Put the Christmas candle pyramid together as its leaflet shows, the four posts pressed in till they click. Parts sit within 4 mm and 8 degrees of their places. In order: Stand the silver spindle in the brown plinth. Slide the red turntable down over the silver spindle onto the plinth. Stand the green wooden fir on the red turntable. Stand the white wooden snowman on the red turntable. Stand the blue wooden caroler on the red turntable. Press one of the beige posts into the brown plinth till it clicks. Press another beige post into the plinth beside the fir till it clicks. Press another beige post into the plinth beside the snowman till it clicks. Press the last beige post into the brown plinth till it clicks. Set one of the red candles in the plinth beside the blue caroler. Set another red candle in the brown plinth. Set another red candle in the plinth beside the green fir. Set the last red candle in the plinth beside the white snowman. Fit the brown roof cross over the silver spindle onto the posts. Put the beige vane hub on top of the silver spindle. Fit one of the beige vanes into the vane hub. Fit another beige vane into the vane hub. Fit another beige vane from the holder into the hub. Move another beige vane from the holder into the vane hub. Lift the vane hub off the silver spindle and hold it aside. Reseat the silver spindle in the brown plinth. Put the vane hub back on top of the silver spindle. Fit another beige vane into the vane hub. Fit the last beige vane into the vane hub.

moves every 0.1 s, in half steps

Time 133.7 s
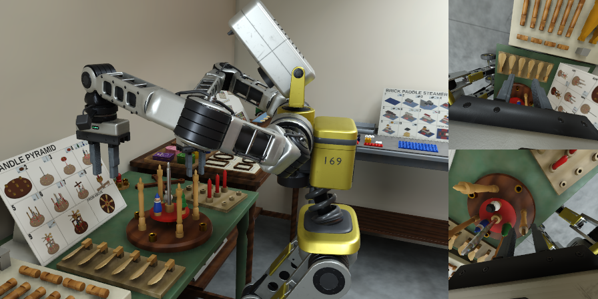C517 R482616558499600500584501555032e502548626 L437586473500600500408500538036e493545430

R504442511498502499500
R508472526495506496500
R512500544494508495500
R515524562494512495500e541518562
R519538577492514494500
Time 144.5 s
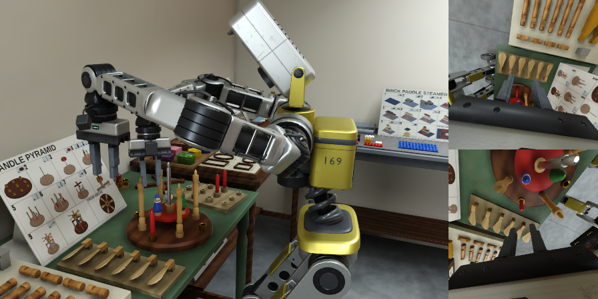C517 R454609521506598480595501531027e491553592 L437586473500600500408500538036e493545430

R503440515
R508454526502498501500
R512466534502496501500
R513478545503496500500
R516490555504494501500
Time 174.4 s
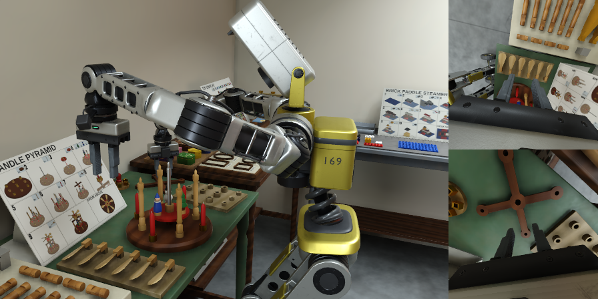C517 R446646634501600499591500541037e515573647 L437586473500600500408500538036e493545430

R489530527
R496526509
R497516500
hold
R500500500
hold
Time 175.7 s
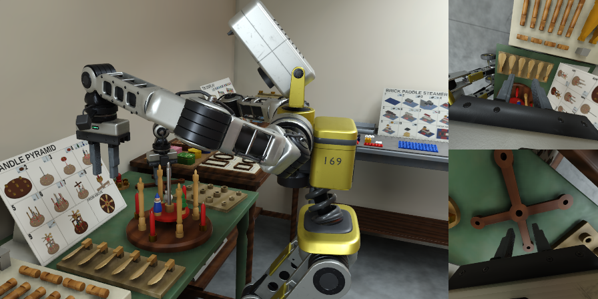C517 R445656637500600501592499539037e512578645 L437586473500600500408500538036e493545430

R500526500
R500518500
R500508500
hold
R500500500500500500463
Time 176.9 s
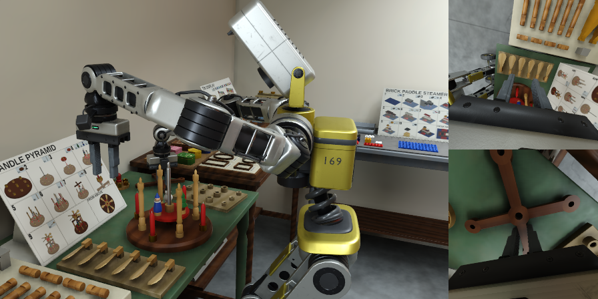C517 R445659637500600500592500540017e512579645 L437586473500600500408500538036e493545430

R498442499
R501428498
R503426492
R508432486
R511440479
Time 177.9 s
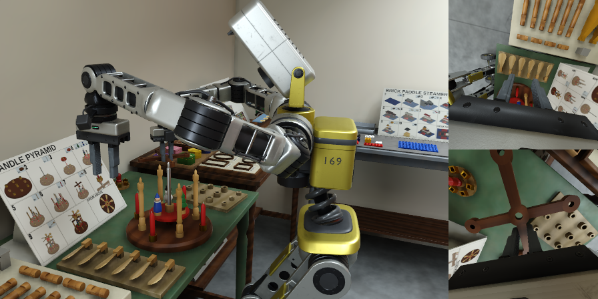C517 R452627622500600501592500540017e518564649 L437586473500600500408500538036e493545430

R537466425
R539466416498498499500
R538466411e490474487
R535464411e483470479
R531464410e476472472
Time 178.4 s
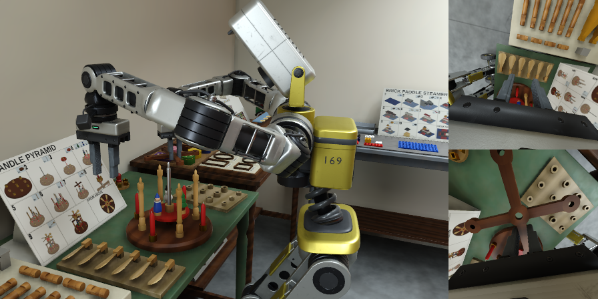C517 R462617598500600500591500541017e517557647 L437586473500600500408500538036e493544430

R525464408500498500500
R519464406
R514464405498498499500
R510464404
R506464404500498500500
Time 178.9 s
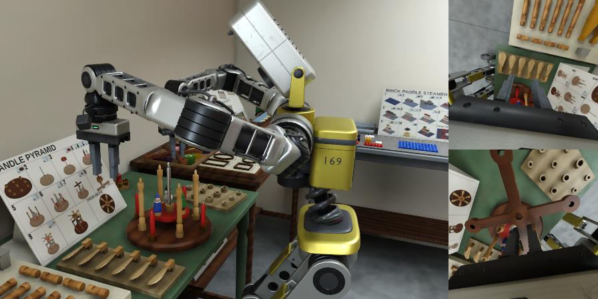C517 R466608575500600500591500542017e507550634 L437586473500600500408500538036e493545430

R501464403
R497464405
R498466408498498499500
R497470412
R496480426
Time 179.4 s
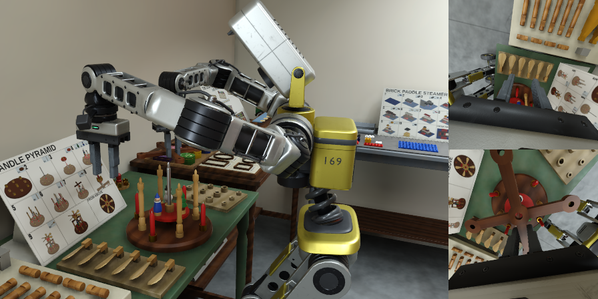C517 R466598547501600500590499544017e498544613 L437586473500600500408500538036e493545430

R500492444
R500508467
R498520486
R500516497
hold
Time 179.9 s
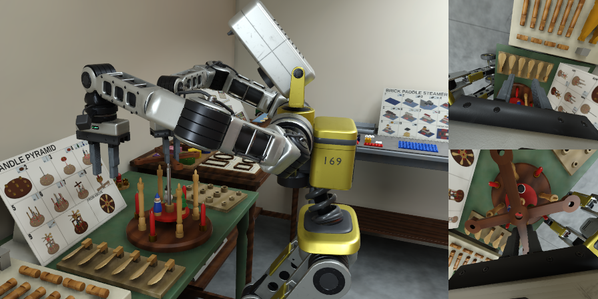C517 R466600540501600500590499544017e495545606 L437586473500600500408500538036e493545430

R500500500
hold
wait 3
R502506501502498501500
R502512501
R502516501
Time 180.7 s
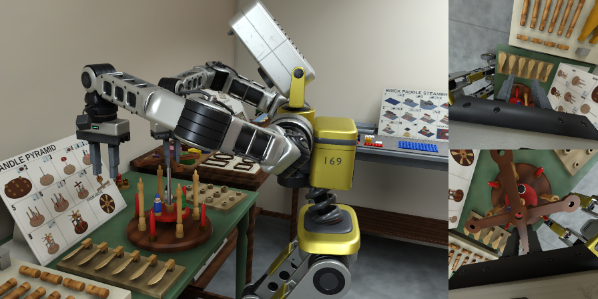C517 R466602540500600501590500544017e495545606 L437586473500600500408500538036e493545430

R502520501
R500522500
R500524500
R500530500
R500534500
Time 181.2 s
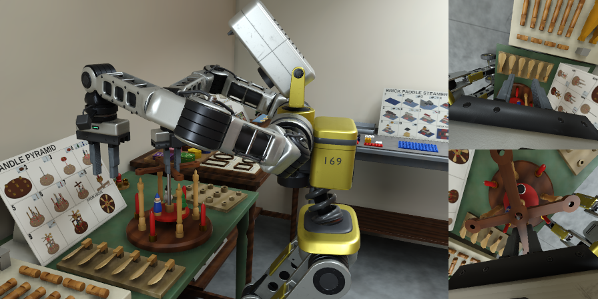C517 R466609541500600501590500544017e494548607 L437586473500600500408500538036e493545430

R500532500
R500528500
R498522499
R500518500
R500510500
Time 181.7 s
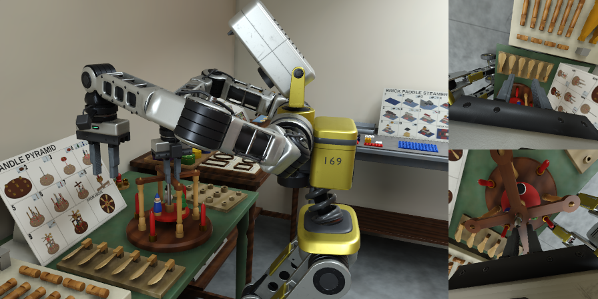C517 R466616541500600501590500544017e493552606 L437586473500600500408500538036e493545430

R500504500
hold
hold
R500502500499500502514
hold
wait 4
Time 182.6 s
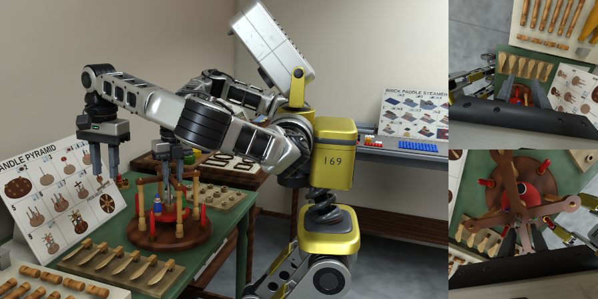C517 R466616540499600500590500544031e493552607 L437586473500600500408500538036e493545430

R500482500
R500462500
R498446503
R495438506503498500500
R491444516504496501500
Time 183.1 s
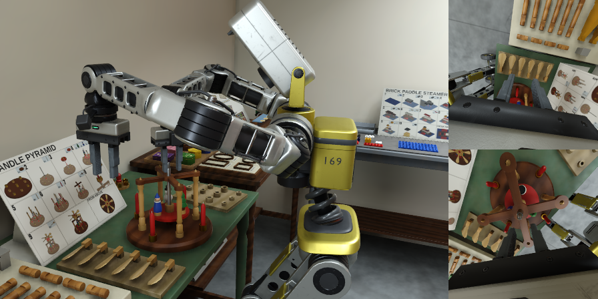C517 R466605541499600501589500545031e495547607 L437586473500600500408500538036e493545430

R486458525506496502500
R479474534508494503500
R473488542509492504500
R464504553512490507500
R457516563514488508503e507498520
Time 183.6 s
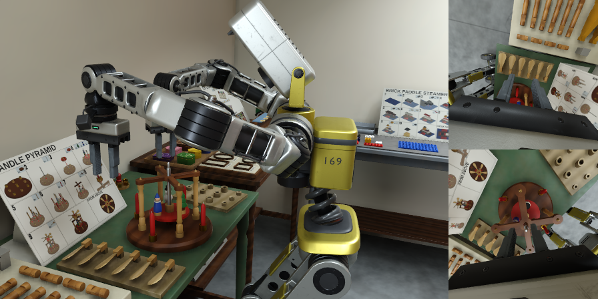C517 R459599552495600509586500551031e497544610 L437586473500600500408500538036e493545430

R452528576516486509500
R446534584517486513500
R443536587517484513500
R442536589517484513500
R440534588518484516500
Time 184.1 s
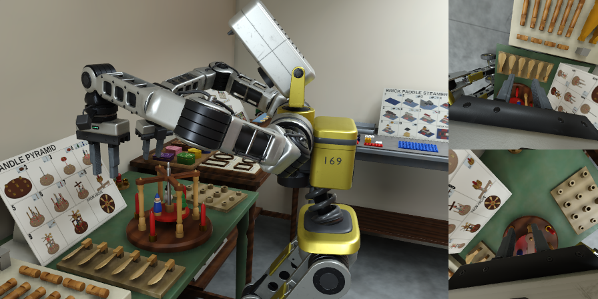C517 R444608575482596523578500563034e498547619 L437586473500600500408500538036e493544430

R442534586518484516503
R442534586516484515500
R442534586515484517500
R442536586515484517500
R440534585515484517500
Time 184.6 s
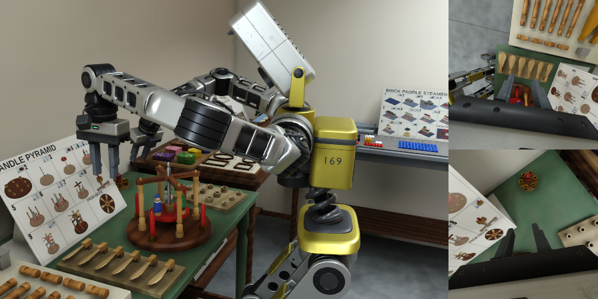C517 R429617597466588532568500573037e501553627 L437586473500600500408500538036e493545430

R440534585514484518500
R440532585514484518500e509522522
R441534583513482520500
R441532583513482520503
R441532583513484520500
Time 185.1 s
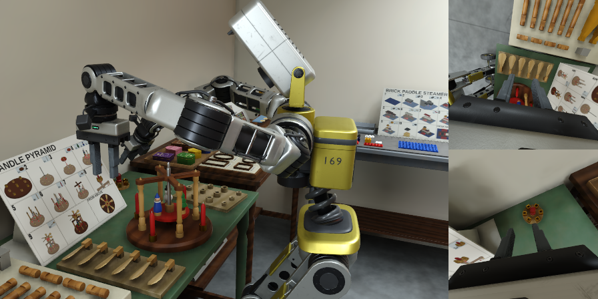C517 R411627623445575536554499584038e502561633 L437586473500600500408500538036e493544430

R442532579510486520500
R452534566507486518500
R464534550505490514500
R478532529504494508500
R490528510
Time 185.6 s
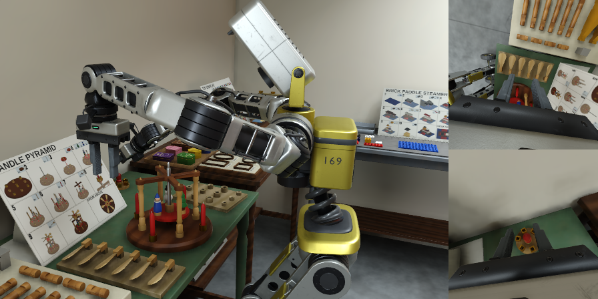C517 R400637639432565535545499589040e502572634 L437586473500600500408500538036e493544430

R496516502
hold
R500500497
hold
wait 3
R501512498499500502500
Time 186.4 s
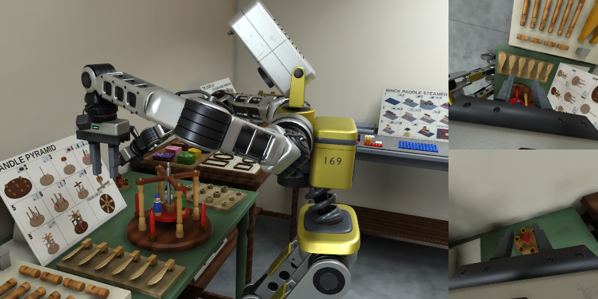C517 R399639639432564535545500589040e502574633 L437586473500600500408500538036e493544430

R501526498
R502540501e493518490
R500546500500502500500
R500540500
R500526500
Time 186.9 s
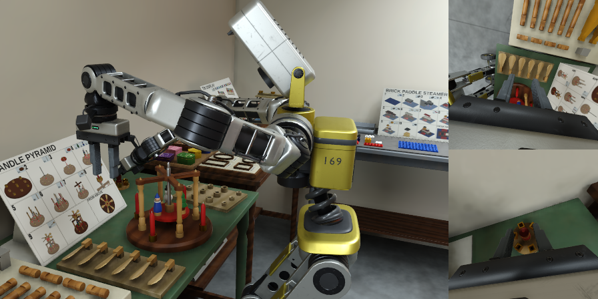C517 R400648639432564535545500589040e500579631 L437586473500600500408500538036e493545430

R500512500
hold
hold
R500500500500500500460
hold
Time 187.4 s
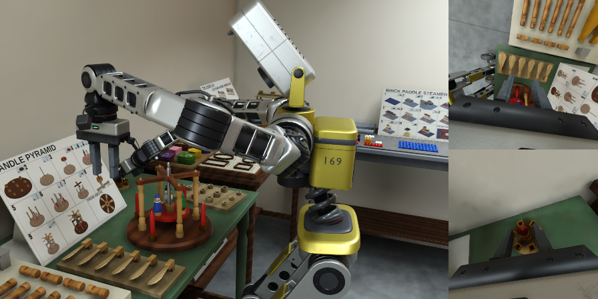C517 R400650639432564535546500589029e500581630 L437586473500600500408500538036e493545430

hold
hold
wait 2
R500482500
R500462500
R500438500
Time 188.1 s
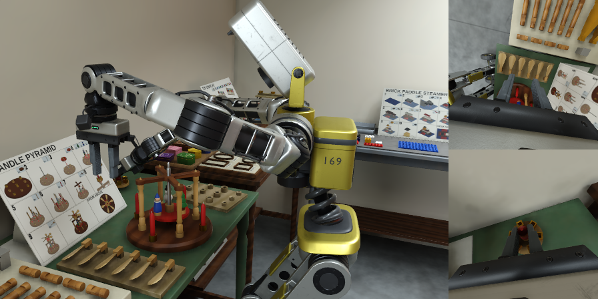C517 R400648639432564535545500589019e500578631 L437586473500600500408500538036e493545430

R501424498
R506424492500498500500
R511432486e513452515
R516438479500498500500e515454514
R520446470500496500500e519458515
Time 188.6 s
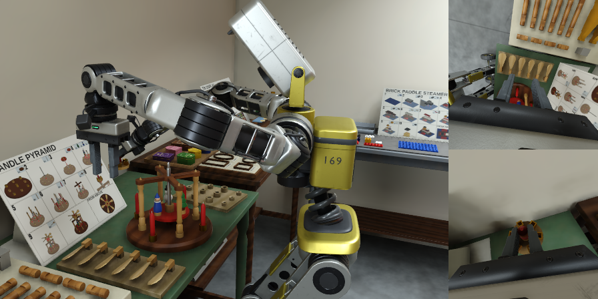C517 R401629637431564534545500590019e504565636 L437586473500600500408500538036e493544430

R525454461500494500500
R531458453500494500500
R539462442500494500500
R545466431500492500500
R551468423500490500500
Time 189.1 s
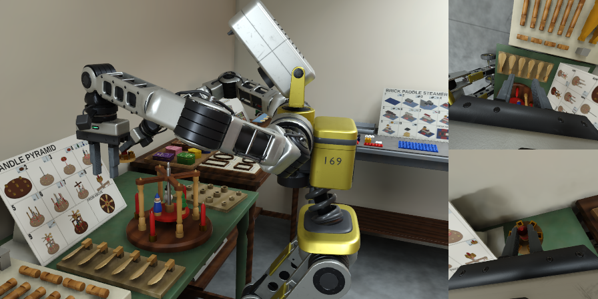C517 R412616621429564529538500592019e509557640 L437586473500600500408500538036e493545430

R555468418500488500500e512470501
R556466414498488499500e508464493
R556466414498490499500
R557466415500490500500
R558466414501488498500
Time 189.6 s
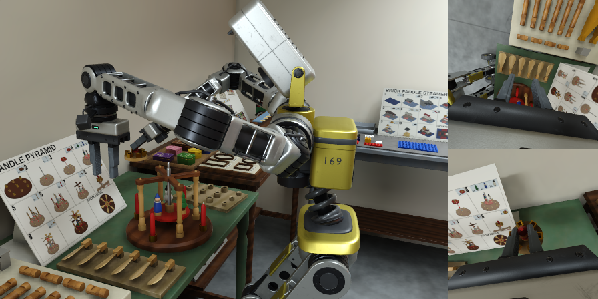C517 R426607601426564522530501596019e512548639 L437586473500600500408500538036e493544430

R557466413501488498500e494468475
R556466414500490500500e491466468
R556466414500490500500e491466466
R556466414498488499500e491466463
R556466414498488499500
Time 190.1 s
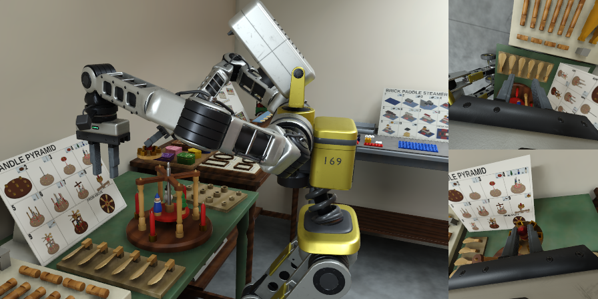C517 R443596574424564514518500598019e510539631 L437586473500600500408500538036e493544430

R557466415500490500500
R556466417500490500500
R554470420500490500500
R544480433500490500500e495472451
R534492448500492500500
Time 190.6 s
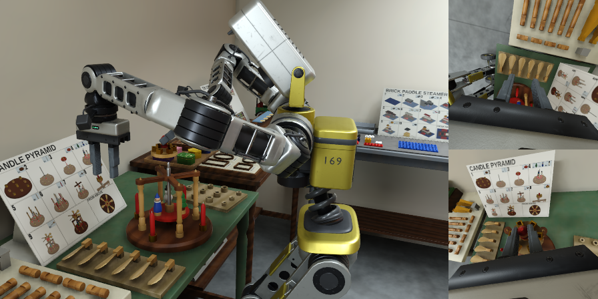C517 R458588553423564506508500600019e507531617 L437586473500600500408500538036e493544430

R521508469
R509520484
R501516496
hold
hold
hold
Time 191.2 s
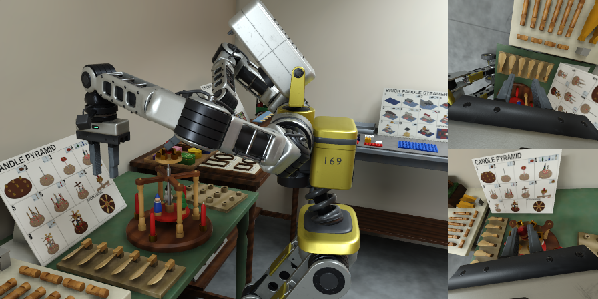C517 R461591548423564505507500600019e505531613 L437586473500600500408500538036e493544430

hold
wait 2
R500506500
R500512500501498498500
R501514498
R500516500
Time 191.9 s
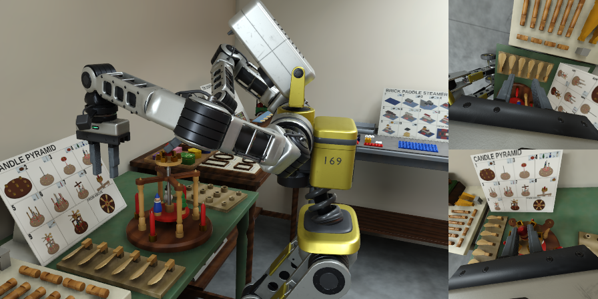C517 R461593548424564505506500600019e505532613 L437586473500600500408500538036e493544430

R500518500
R500518500
R502516501
R502514501
R500508500
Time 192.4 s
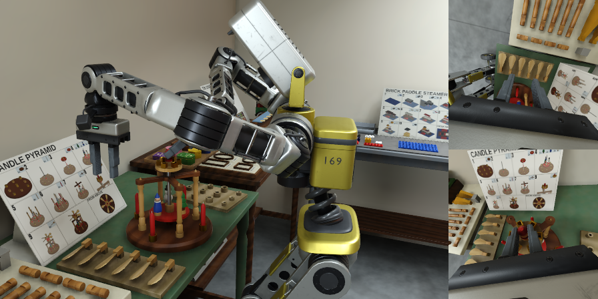C517 R461598548424564505506500600019e503534612 L437586473500600500408500538036e493544430

hold
hold
R501502498500500500514
hold
hold
hold
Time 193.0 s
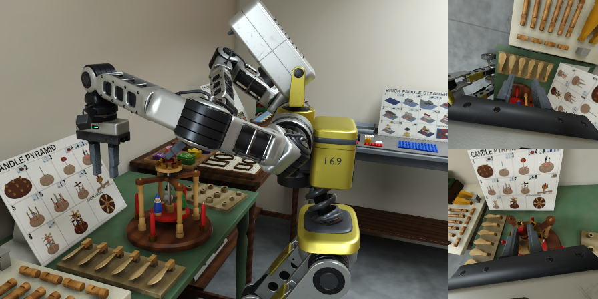C517 R461598548423564505506500600019e503534612 L437586473500600500408500538036e493544430

hold
hold
hold
hold
R499484502 L495506506
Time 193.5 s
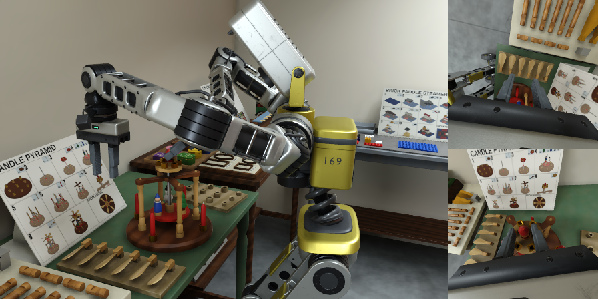C517 R461598548424564505506500600033e502534612 L436586473500600500408500538036e493544430

R499466502 L489516514
R499450502e523474510 L480536530
R502442504 L470554543
R506450515500500497500 L464566550
R511466531499500494500 L460572555
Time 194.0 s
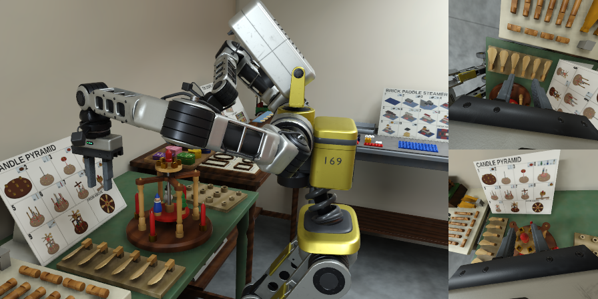C517 R462585550424565505506500600033e508529616 L429600483500600500408500538036e486546437

R518488552499500492500 L459574557
R525504569499500489500 L459574557
R528512582498500486500e550518583 L459574557
R530514589499500484500 L459574557
R534514591499500484500 L459574557e462530566
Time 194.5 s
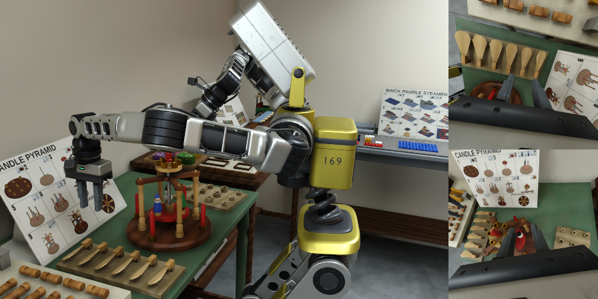C517 R470586572433574503505500600033e520533637 L418620499500600500408500538036e474553452

R534514591501500483500 L460572555
R534514591501502483500 L464570548
R534514591499502484500 L470570540
R534514591499500484500 L477568530
R533514588499500484500e586552546 L485564519
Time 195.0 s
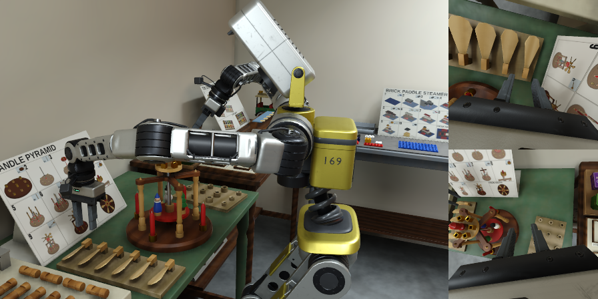C517 R479590597445584503506501600033e542548657 L410640510500600500408500538036e466565469

R529512577501500486500 L491550508
R524508564501500488500 L496532502
R518506546500500493500 L499516502
R510504530499502494500
R503502515
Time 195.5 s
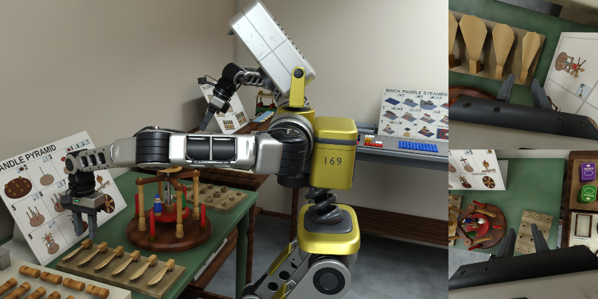C517 R484592610452588502506501600033e557558663 L409646511500600500408500538036e465570472

R502500504501500498500
hold
hold
hold
L500512497
L499526494
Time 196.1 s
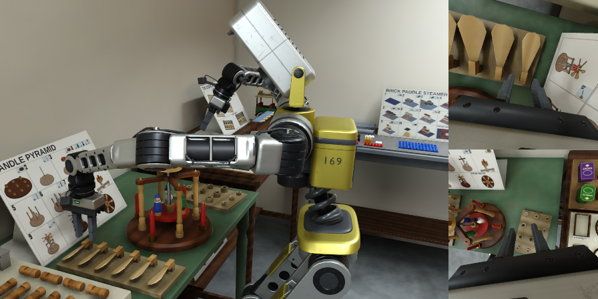C517 R485592611452588503506500600033e557558663 L409648511500600500408500538036e465570471

L498530496
L498524499
L500514500
hold
hold
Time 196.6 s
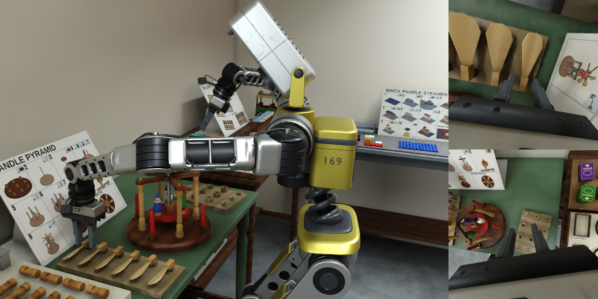C517 R485592611452588503506500600033e557558663 L409652510500600500408500538036e465573472

L500500500500500500464
hold
hold
hold
hold
L500498500494500501500
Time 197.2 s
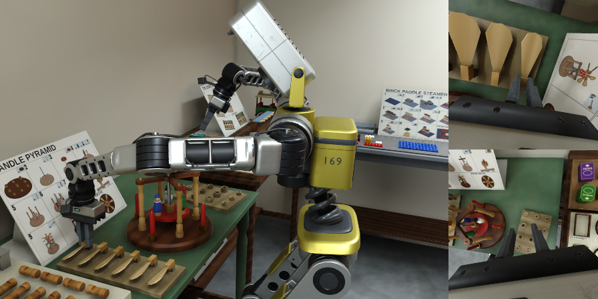C517 R485592611452588503506500600033e557558663 L409652510500600500408500538013e465573472

L500494500493500502500
L500482500496500502500
L500470500497500500500
L500464500
L500470503
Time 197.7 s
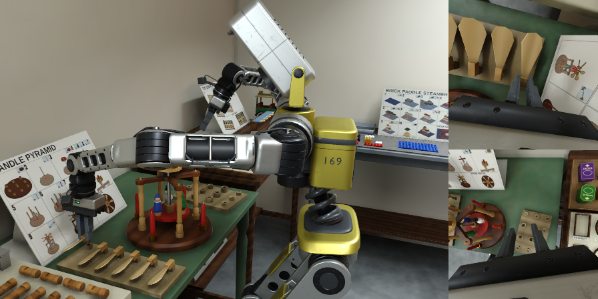C517 R485592611452588503506500600033e557558663 L409647510499600496408500538013e465570472

L500484500
hold
L500500500
hold
hold
L504494501500494500500
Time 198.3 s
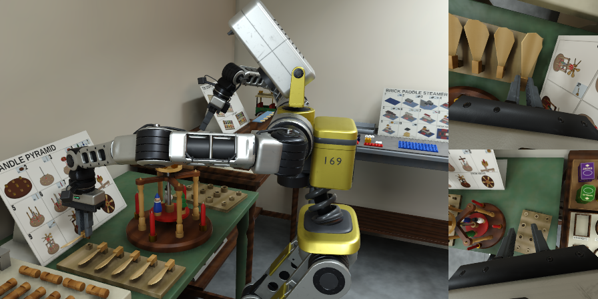C517 R485592611452588503506500600033e557558663 L409645511499600496408500538013e465569472

L512488501500488500500
L520482500500480500500
L527478501500472500500e506470482
L533474503500466500500
L536472502500462500500
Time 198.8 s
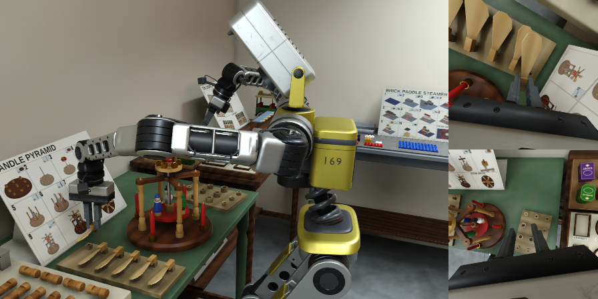C517 R485592611452588503506500600033e557558663 L416639511499600496401500513013e467562468

R500500500 L538472504501462498500
L536472502501462498500
L536472502500462500500
L536472502498462499500
L536470505498464499500
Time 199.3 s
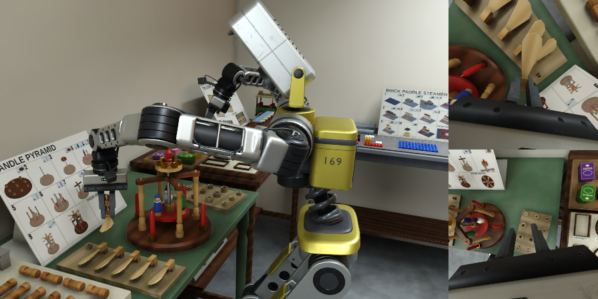C517 R485592611452588503506500600033e557558663 L425631512501600496402500480013e470555462

L536472505500464500500
L536472502500462500500e513472487
L536472502501462498500e513470490
L536472505501462498500
L535472504500462500500
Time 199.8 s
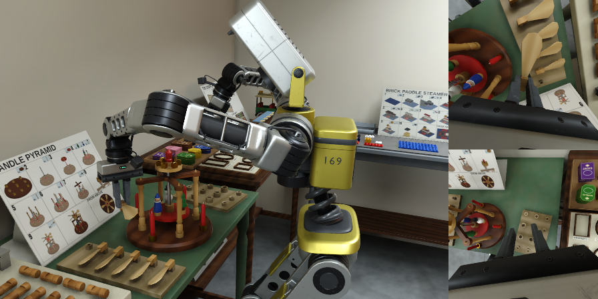C517 R484592611452588503506500600033e557558663 L436623513502600497417500444013e474547458

L536472502498462499500
L536472502498462499500
L535472504500462500500
L536472505500462500500
L532472507500464500500
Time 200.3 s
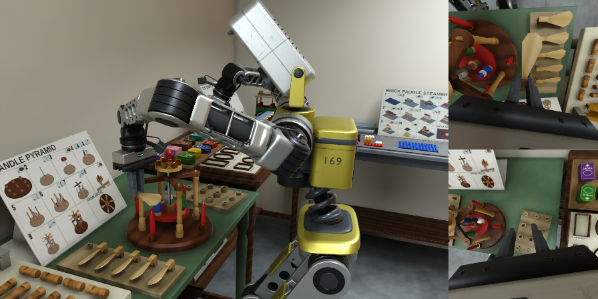C517 R485592611452588503506500600033e557558663 L446615514503600498443500418013e478540455

L530472510500464500500
L527472513501462498500e515472507
L527472518500462497500e514472511
L523472520498462499500
L520472523500464500500
